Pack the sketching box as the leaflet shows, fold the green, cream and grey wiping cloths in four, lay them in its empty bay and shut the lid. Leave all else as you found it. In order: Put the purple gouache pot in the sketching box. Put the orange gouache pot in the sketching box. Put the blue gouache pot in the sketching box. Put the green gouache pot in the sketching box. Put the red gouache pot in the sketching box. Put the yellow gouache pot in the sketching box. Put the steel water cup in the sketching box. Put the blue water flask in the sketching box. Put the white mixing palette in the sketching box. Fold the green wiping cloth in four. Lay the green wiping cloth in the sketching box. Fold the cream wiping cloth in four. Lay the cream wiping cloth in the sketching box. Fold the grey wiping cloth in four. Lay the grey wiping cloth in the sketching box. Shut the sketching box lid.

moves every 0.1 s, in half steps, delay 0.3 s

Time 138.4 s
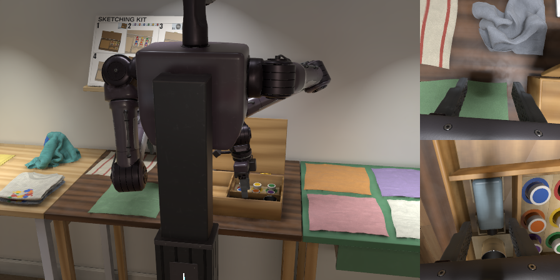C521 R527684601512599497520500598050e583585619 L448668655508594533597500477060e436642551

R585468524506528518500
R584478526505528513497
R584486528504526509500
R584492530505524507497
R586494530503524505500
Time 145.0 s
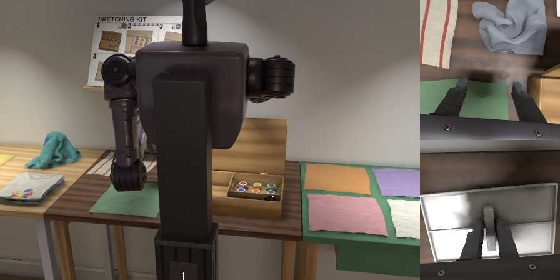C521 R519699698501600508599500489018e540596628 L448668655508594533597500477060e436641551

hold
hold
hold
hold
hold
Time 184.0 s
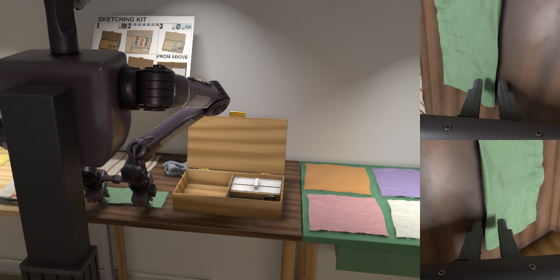C521 R441697607510582556515443581020e498595592 L400696615510582556485557419020e313618597

R501474506488478491508e506472509 L488460508489480492517
R499480514486476489500e500460520 L481466521488478491500
R497484514484476488500 L481470525488478489500
R499484514484474490505 L482470525488478489510
R501486515484474490500 L484470527488476489500
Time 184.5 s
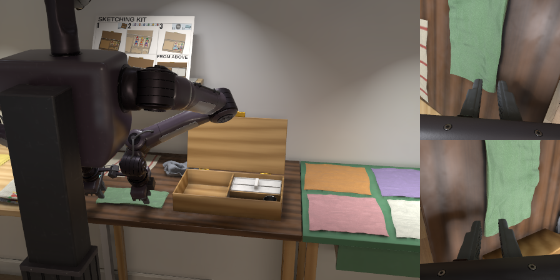C521 R440689604508584553506447584028e504598587 L399686611509584553493554416021e309617594

R501488515482474488504 L485472532488474489509
R499488514482472488500 L483478533488474489500
R499490516484470488500 L480482537488474489507
R496494518486470491500 L480488537488472489500
R496496520487468493500 L480492537490470490506
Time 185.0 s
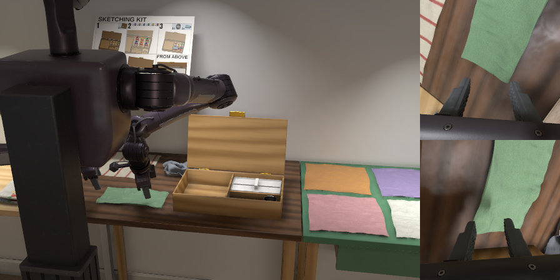C521 R440685608506591541479461590037e504588591 L394679619507590544517542411055e307632561

R496496520489466494500 L480494539491470492500
R493496521489466494500 L479494541491470492506
R492496521489468494500e490478510 L479494543493472492500e547518518
R492496521489468496500 L478496544493472492506
R489496522489466496500 L480496547491470492500
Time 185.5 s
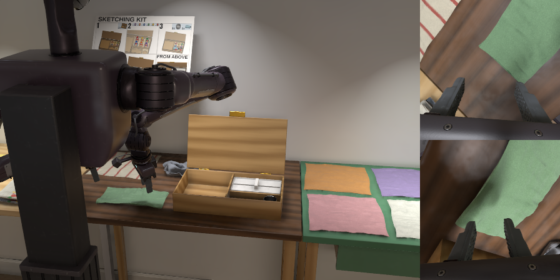C521 R439683613504596529450476583037e503582592 L388676629506594535544529415068e325642546

R490496520489466494500 L482496547491470492506
R488496518489466494500 L486496548493470492500
R486498518489468494500 L490496549493470492505
R484498517489468494500 L493498552491472492500
R483500515489466496500 L499502555491472494505
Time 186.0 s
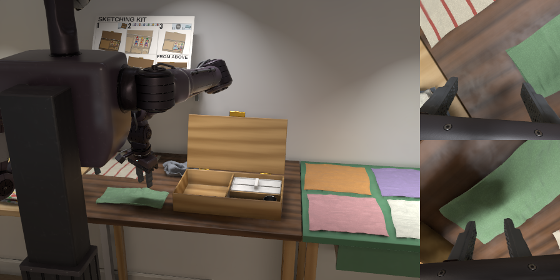C521 R437683620501598519424488564037e499578595 L383675642505596528568518429086e338646552

R481508514488466498500 L504510560493470494500
R477516512488468499500 L504516560493472496503
R474520509489472502500 L507520555493476496500
R476520507492478500500 L507518546495480497500
R481518504494482501500 L505514534498484498500
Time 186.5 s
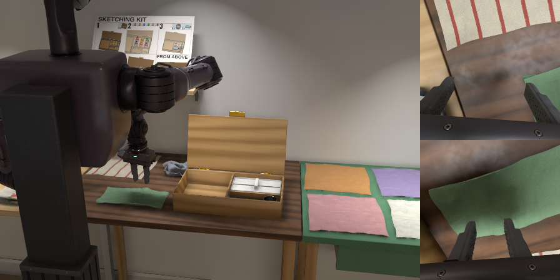C521 R432683625501600508407498538037e492576599 L382676658504598522586508450096e348645566

R487512501496488501500e474502509 L504508521500490498500
R494504499e485500505 L500502508500496500500
R498498498 L500498500
hold
R500498498500500500500
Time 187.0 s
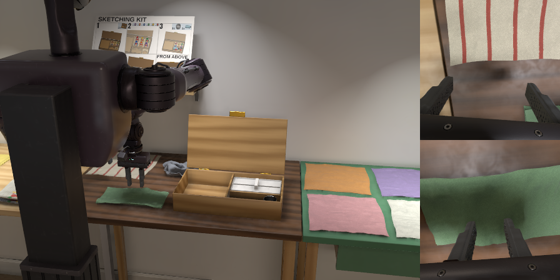C521 R427688627500600501402500519037e483578602 L383681669503598517594503465099e356642576

hold
R500500498
R495514497
R489532496
R486538497
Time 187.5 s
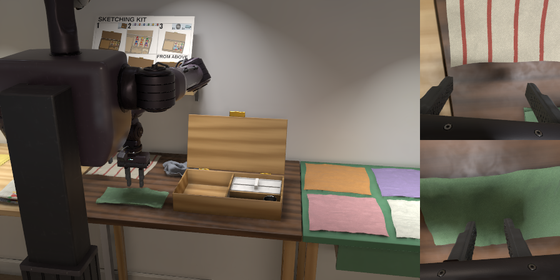C521 R426689627500600500402500518037e483578603 L383681670503598517594503466099e356641577

R490536498
R496530499
R500522498
R502514498
R501510496
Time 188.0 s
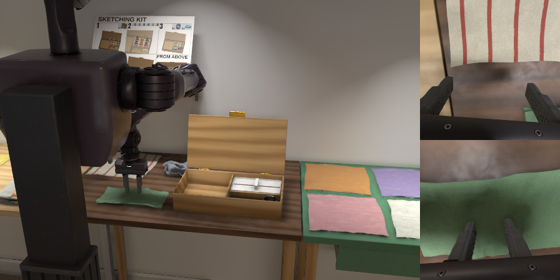C521 R424695627500600500402500518037e479583603 L383681670503598517594503466099e356641577

R500506498
hold
R500502498
hold
hold
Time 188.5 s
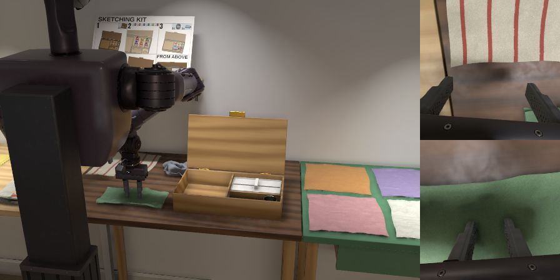C521 R424701627500600500402500518037e478586603 L383681670503598517594503465099e356641577

R500502500500500500495
hold
hold
R500502498
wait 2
R500502498500500500495
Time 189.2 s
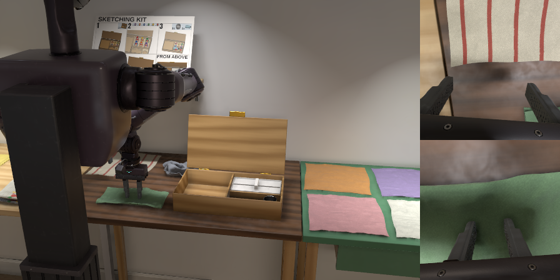C521 R424701627500600500402500518034e478586603 L383681670503598517594503465099e356641577

hold
R501502496500500500497
hold
hold
hold
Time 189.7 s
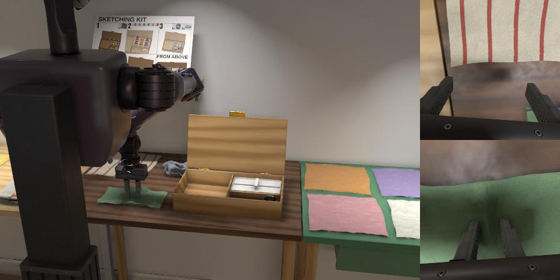C521 R424701627500600500402500518025e478586603 L383681670503598517594503465099e356641577

R501502496500500500497
R500502498500500500497
R500502498500500500497
hold
R502502498500500500496
R501502496
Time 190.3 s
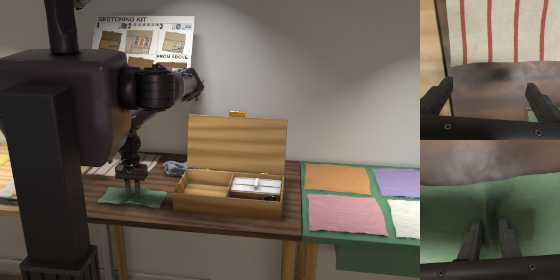C521 R423701627500600500402500518020e478586603 L383681670503598517594503465099e356641577

hold
R501502496500500500494
hold
R502502498
hold
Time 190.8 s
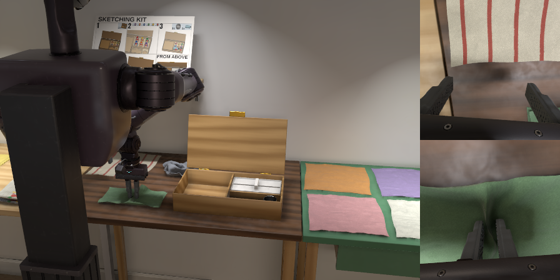C521 R423701627500600500402500518011e478586603 L383681670503598517594503466099e356641577

R501502496500502500497
hold
R501502496500500500500
hold
R501502496500500500497
hold
R500502498
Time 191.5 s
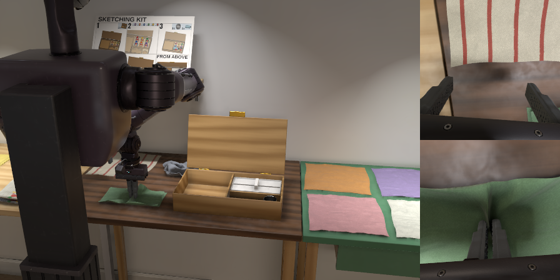C521 R424701627500600500402500518006e478586603 L383681670503598517594503465099e356641577

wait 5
R500496498
R500490498
R500480498
R501472496
R501468496
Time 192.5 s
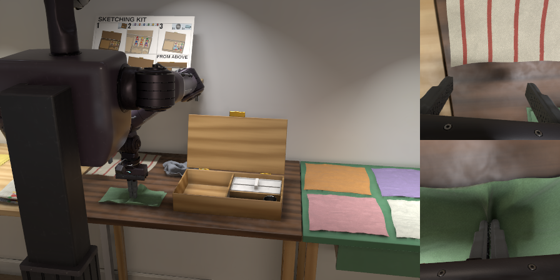C521 R424700627500600500402500518002e478586603 L383681670503598517594503466099e356641577

R500468498
R500472498
R500478498
R500486498
hold
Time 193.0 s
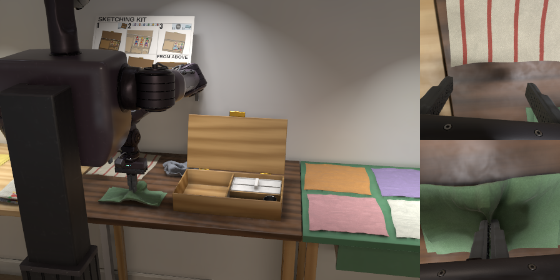C521 R424693627500600500402500518002e480582603 L383681670503598517594503465099e356641577

hold
hold
R500510498
R500522498
R500528498
R500528498e487512501
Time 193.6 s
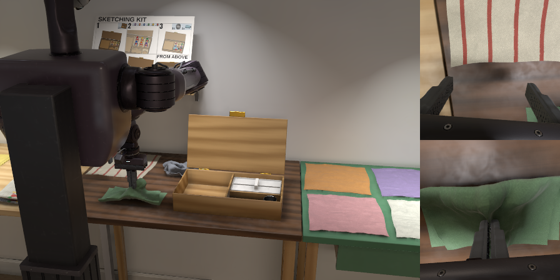C521 R424691627500600500402500518002e481580603 L383681670503598517594503465099e356641577

R500526498
R500520498
R500514498
R500510498
R500506498
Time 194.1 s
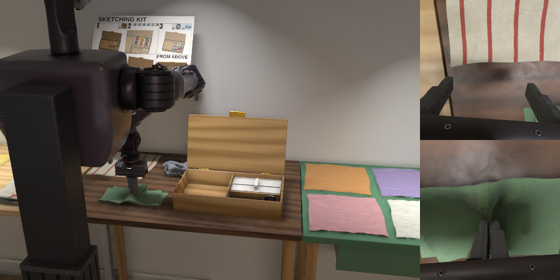C521 R424698627500600500402500518002e478584603 L383681670503598517594503465099e356642577

R500504498500500500510
R500500498500500500507
hold
hold
hold
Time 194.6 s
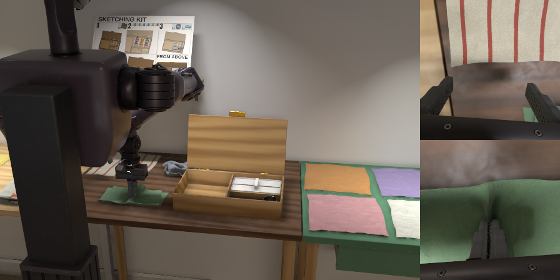C521 R424701627500600500402500518002e478586603 L383681670503598517594503466099e356642577

R500500498
R500500498500500500508
hold
hold
hold
hold
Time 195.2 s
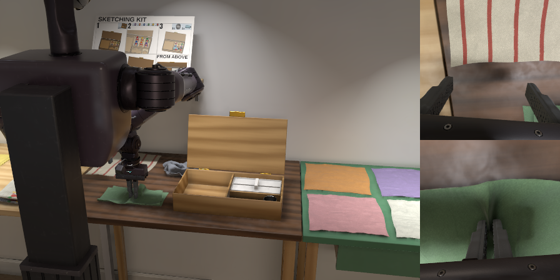C521 R424701627500600500402500518008e478586603 L383681670503598517594503466099e356642577

hold
R500500498500500500508
hold
R500500498500500500508
hold
R501500496500500500508
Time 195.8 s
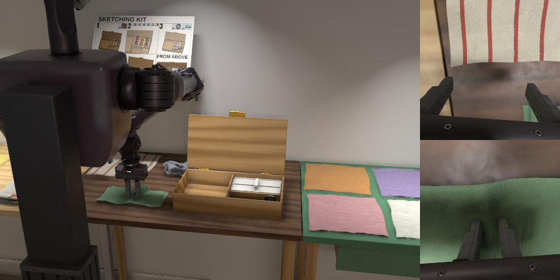C521 R424701627500600500402500518024e478586603 L383681670503598517594503465099e356642577

hold
R500500498500500500509
hold
R500500498502500500508
hold
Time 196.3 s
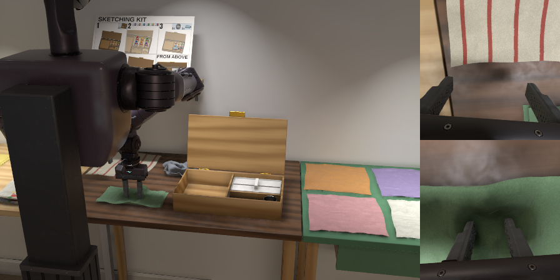C521 R424701627500600500402500518039e478586603 L383681670503598517594503465099e356642577

R502500498500500500506
hold
hold
hold
R500502498
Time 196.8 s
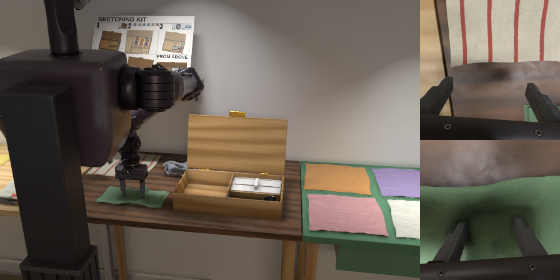C521 R424701627500600500402500518062e478586603 L383681670503598517594503466099e356642577

R500504498
R502506498
R500508498
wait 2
R502508498500500500495
hold
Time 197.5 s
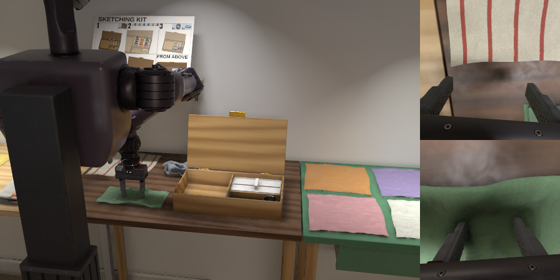C521 R424701627500600500402500518062e477586603 L383681670503598517594503466099e356642577

hold
hold
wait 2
R500508498500500500495
hold
R501508496500500500497
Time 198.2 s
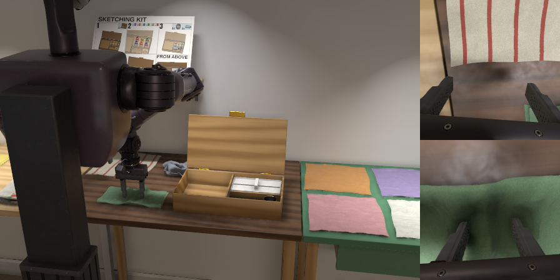C521 R424701627500600500402500518057e477586603 L383681670503598517594503466099e356642577

hold
R501508496500500500497
hold
R501508496500500500497
hold
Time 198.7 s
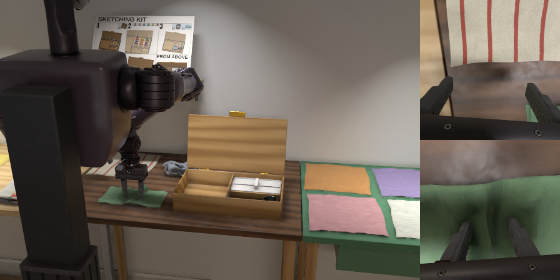C521 R423701627500600500402500518047e477586603 L383681670503598517594503466099e356642577

R501508496500500500497
hold
R501508496500500500497
hold
R501508496500500500497
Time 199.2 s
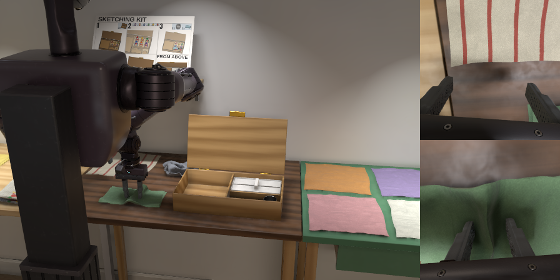C521 R423701627500600500402500518042e477586603 L383681670503598517594503466099e356642577

hold
R503508496500500500497
hold
R501508496500500500497
hold
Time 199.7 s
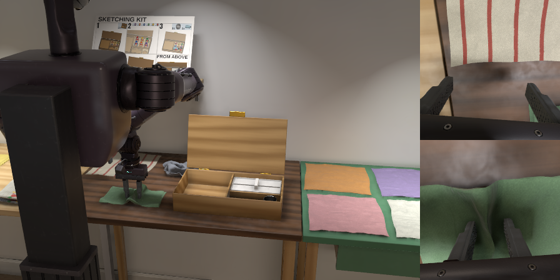C521 R423701627500600500402500518034e477586603 L383681670503598517594503466099e356642577

R501508496500500500497
hold
R501508496500500500496
hold
hold
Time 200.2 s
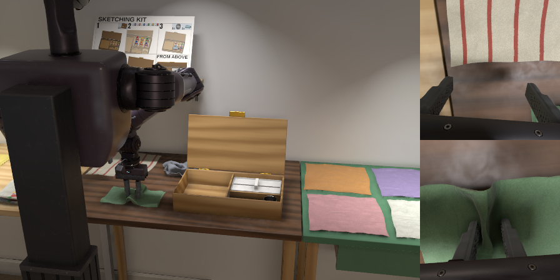C521 R424701627500600500402500519030e477586603 L383681670503598517594503466099e356642577

hold
R501508496500500500494
hold
hold
hold
R501508496500500500494
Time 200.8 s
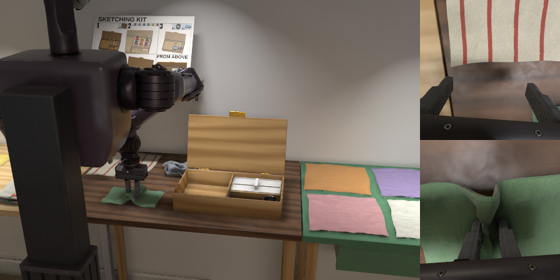C521 R423701627500600501402500519021e477586603 L383681670503598517594503466099e356642577

hold
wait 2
R501508496498498500495
hold
R501508496500500500500
hold
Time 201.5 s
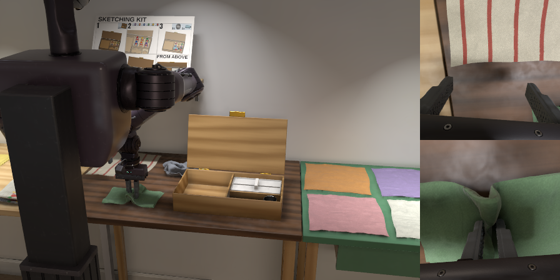C521 R423701627500600501402500518012e477586603 L383681670503598517594503466099e356642577

R501508496500500500496
hold
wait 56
R501492496
R503474496
R500452498502502500495
